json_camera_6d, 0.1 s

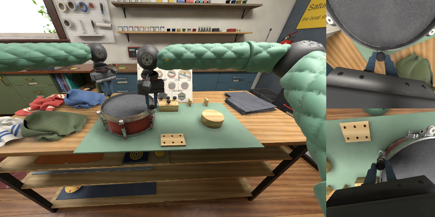R -53 -13 522, 0 84 54, -98 11 -17, 24. L -316 -90 637, 0 85 53, -58 43 -69, 24. Base. Head 1 32. Camera 423, 0 -84 -54
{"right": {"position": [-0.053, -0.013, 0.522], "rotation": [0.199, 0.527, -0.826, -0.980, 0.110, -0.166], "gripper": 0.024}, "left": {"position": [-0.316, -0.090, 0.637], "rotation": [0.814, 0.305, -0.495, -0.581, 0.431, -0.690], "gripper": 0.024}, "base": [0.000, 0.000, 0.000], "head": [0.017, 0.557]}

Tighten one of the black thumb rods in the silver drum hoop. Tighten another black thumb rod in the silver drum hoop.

{"right": {"position": [-0.053, -0.013, 0.521], "rotation": [-0.301, 0.512, -0.804, -0.954, -0.150, 0.261], "gripper": 0.000}, "left": {"position": [-0.316, -0.091, 0.637], "rotation": [0.430, 0.476, -0.767, -0.903, 0.225, -0.366], "gripper": 0.000}, "base": [0.000, 0.000, 0.000], "head": [0.020, 0.557]}
